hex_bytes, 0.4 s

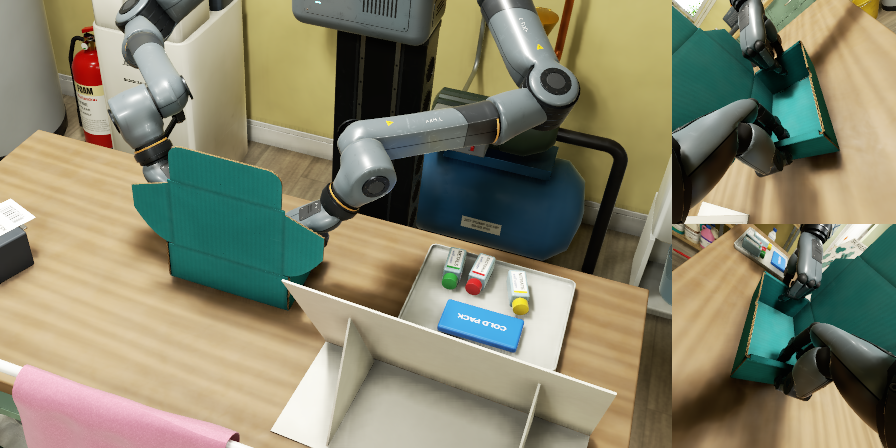R -220 942 1118, -2 100 0, 76 2 -65, 5, tips 15 33 123, 25 64 125, 6 45 64, -14 43 56. L -27 950 1047, 1 100 -3, 100 -1 3, 0, tips 13 -35 122, 24 -51 122, 6 -46 62, -14 -43 56. Base. Camera 1001, 2 64 77, 100 -3 0

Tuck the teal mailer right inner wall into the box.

80C80F7F57F27F17E5FFF7F47DC8107FD81C80A800800800800800800800800800800800800FFF800800800800800800800800800800800800800800800
